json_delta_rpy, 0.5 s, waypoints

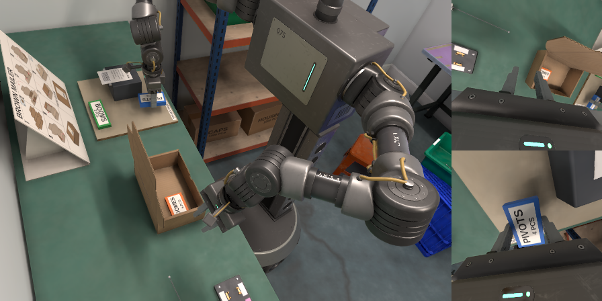R 377 -367 64, 0 0 -100, -34 -94 0, 58. L 548 197 180, 29 -28 -92, -3 -96 28, 34. Camera 859 498 973, -48 -44 -76, -79 59 16

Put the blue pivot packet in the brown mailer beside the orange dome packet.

{"right": {"position": {"x": 36.6, "y": 82.7, "z": 54.2}, "rotation": {"roll": 0.6, "pitch": -0.8, "yaw": -36.3}, "grip": 0.51}, "left": {"position": {"x": -0.8, "y": 0.6, "z": 0.3}, "rotation": {"roll": 0.0, "pitch": -0.1, "yaw": 0.0}}}
